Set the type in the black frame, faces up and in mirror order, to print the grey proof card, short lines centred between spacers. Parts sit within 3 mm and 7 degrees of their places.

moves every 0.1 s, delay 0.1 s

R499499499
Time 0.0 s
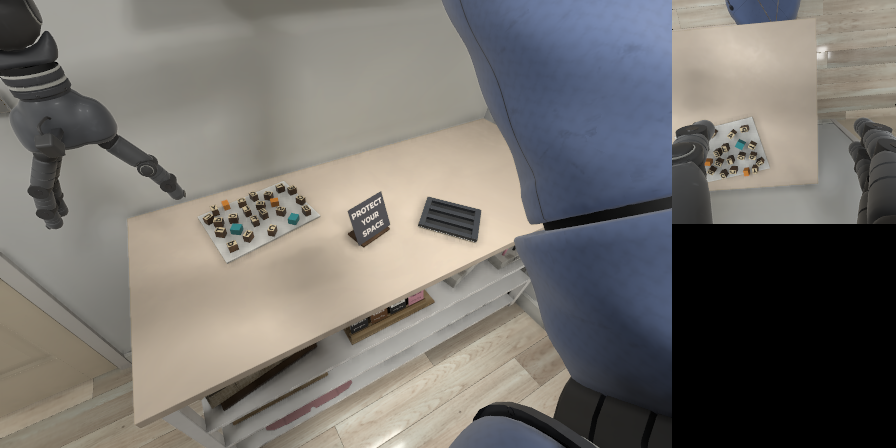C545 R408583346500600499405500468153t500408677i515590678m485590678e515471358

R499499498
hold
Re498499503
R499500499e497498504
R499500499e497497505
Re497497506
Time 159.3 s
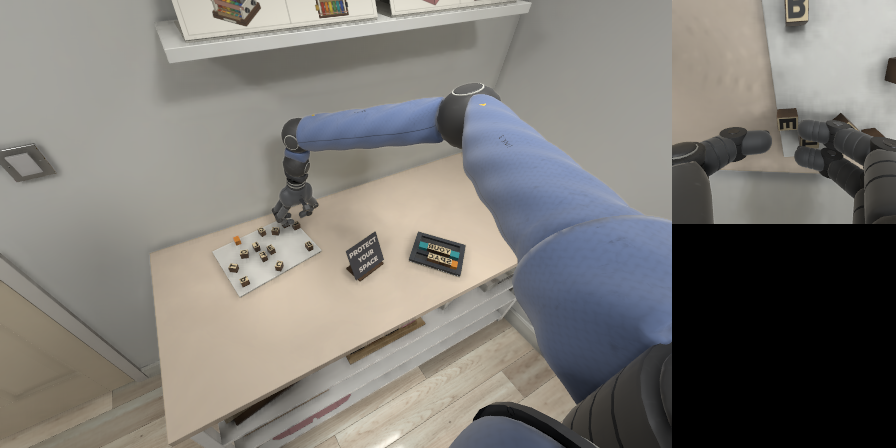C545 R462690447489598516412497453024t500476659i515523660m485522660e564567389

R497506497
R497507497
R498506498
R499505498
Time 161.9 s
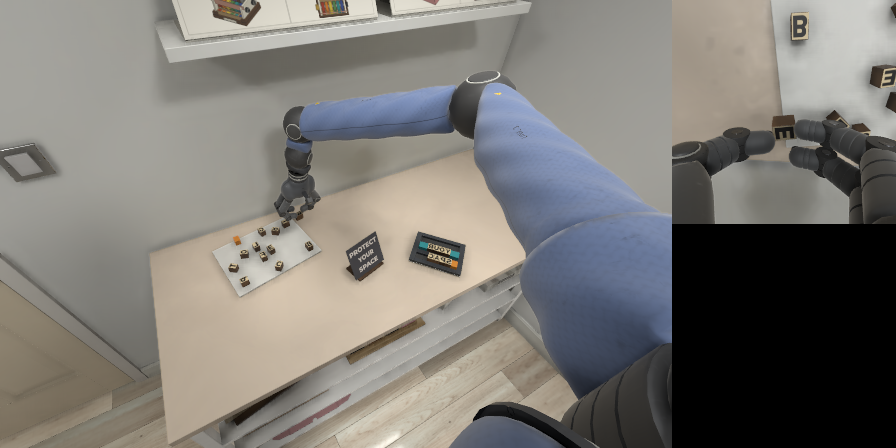C545 R467680445489598516412498452016t500479658i515519660m485516659e569561389

R546483484499494499500e545488492
R550481482499493499500
R550477482500492499500
R551478482499492499500
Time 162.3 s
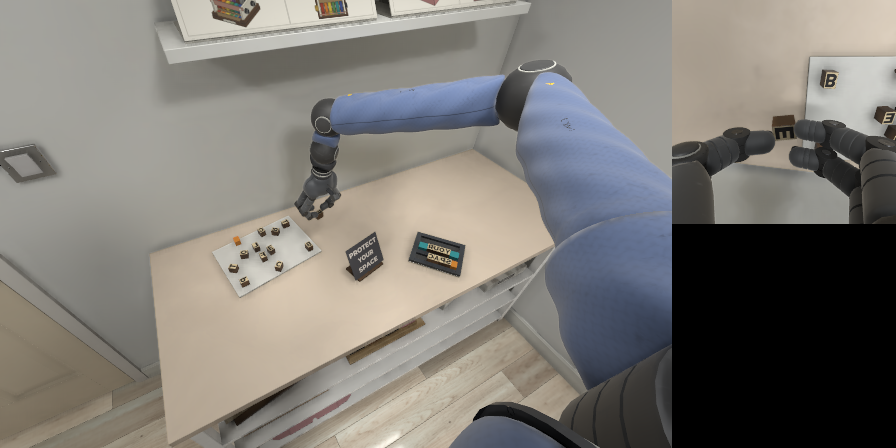C545 R486673439488598515417498444016t500479658i515519660m485516659e588556386

R551475482499493499500
R551475482499493499500e550485479
R550477482499492499500e547487478
R550481482499492499500e546491476
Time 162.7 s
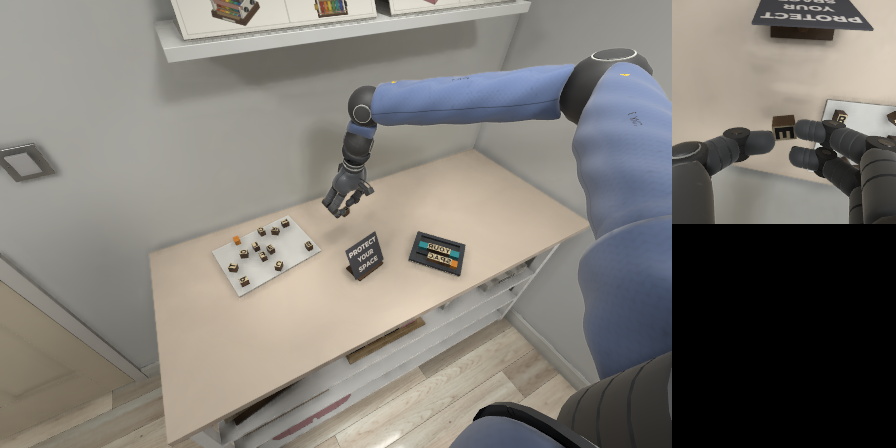C545 R507663432487598513424499435016t500479658i515519660m485516659e610549378

R550485483500493499500e545492474
R552493482499493498500
R551495483499493498500
R551500482499493499500
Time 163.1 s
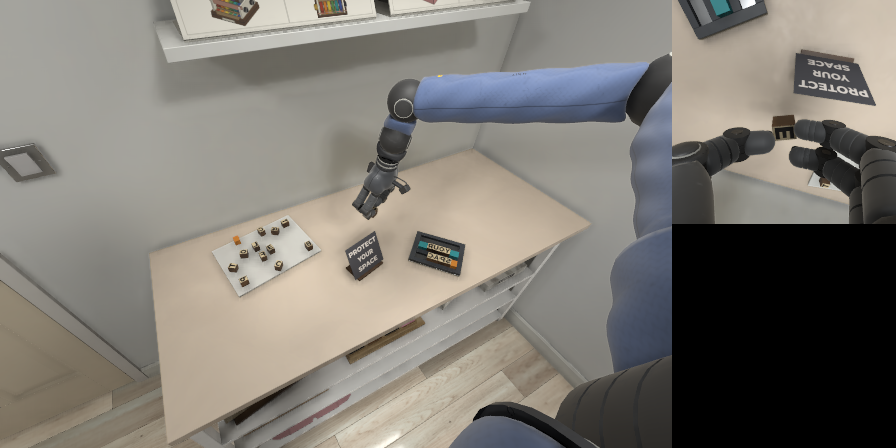C545 R529658425487598512432500427016t500479658i515519660m485516659e630546367

R550504482500493499500
R551509482500493499500
R550517482500493499500e536508467
R547525483500493499500e530508470
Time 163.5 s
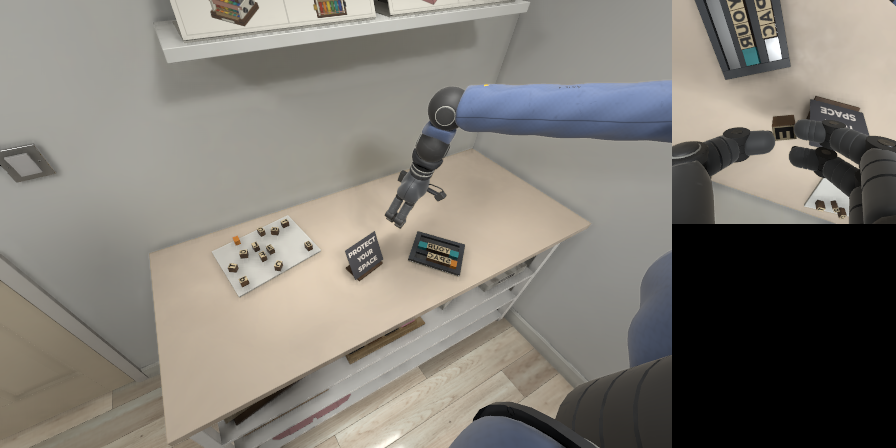C545 R551662418487599511440501420016t500479658i515519660m485516659e647548353

R541530485500494499500
R532534488500495499500
R522534491500497499500
R513533495500498499500
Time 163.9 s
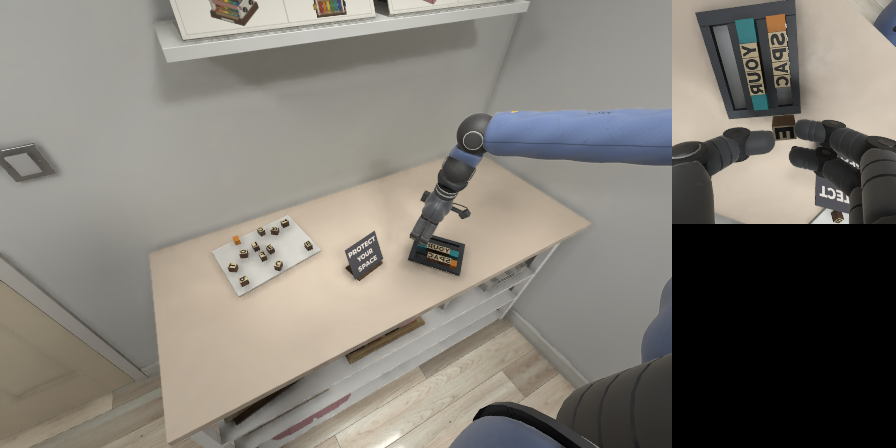C545 R567675412487599509447501415016t500479658i515519660m485516659e657552342

R506532497
R503525498
R501511498501500500500
hold
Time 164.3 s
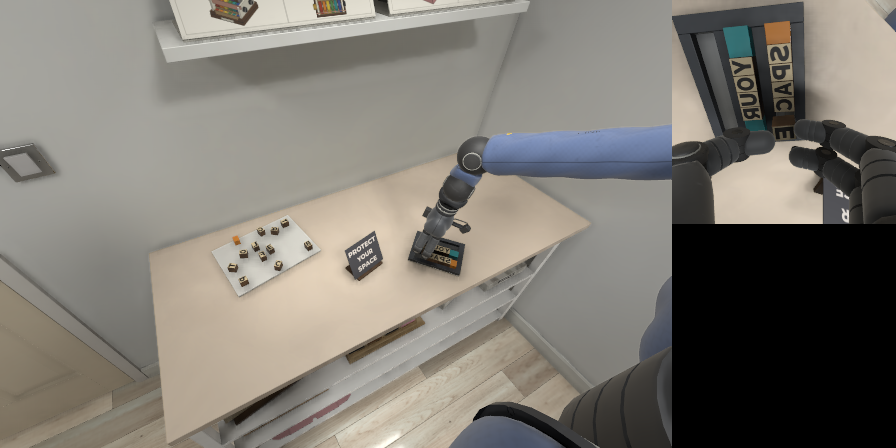C545 R570688411488599509448501415016t500479658i515519660m485516659e657557342

hold
hold
hold
hold
R499499499
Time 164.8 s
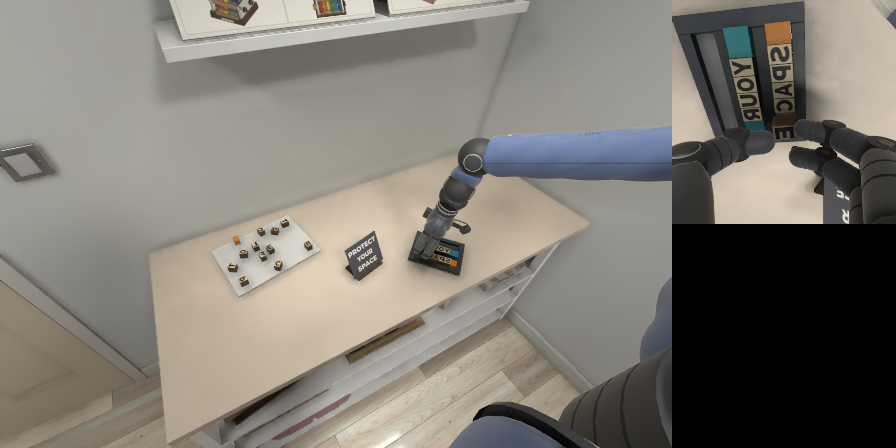C545 R570688411487599510448502415016t500479658i515519660m485516659e658557342

hold
hold
hold
R498502498
R498505498501501500500
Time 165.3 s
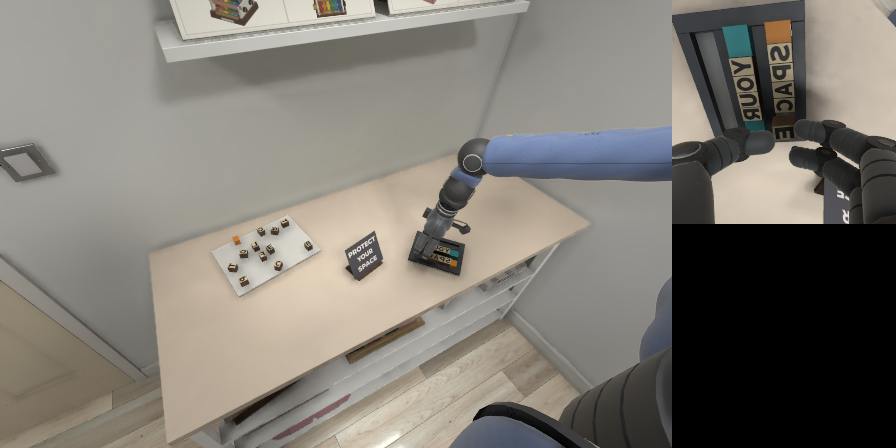C545 R569688411487599510448502415016t500479658i515519660m485516659e658557342

R499507498e499502501
R501507498e498500502
R500505499
R500502499
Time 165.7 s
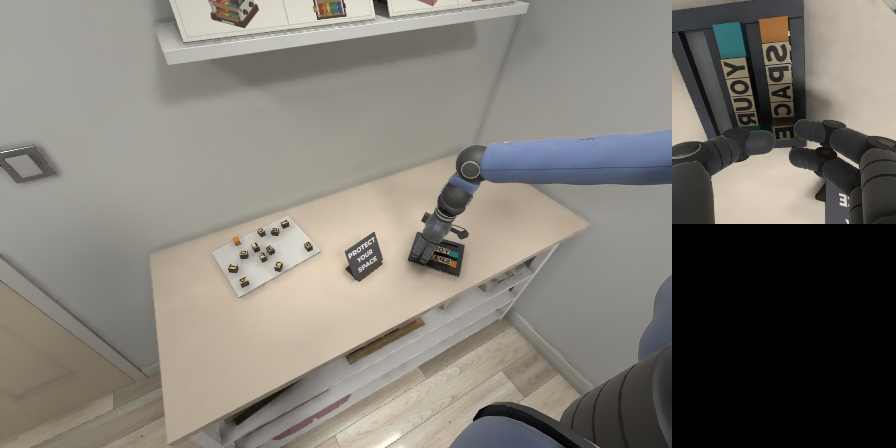C545 R569693411488599510447502415016t500479658i515519660m485516659e657558342

R500500498
hold
R499499498499500501500
R499500500497500502500
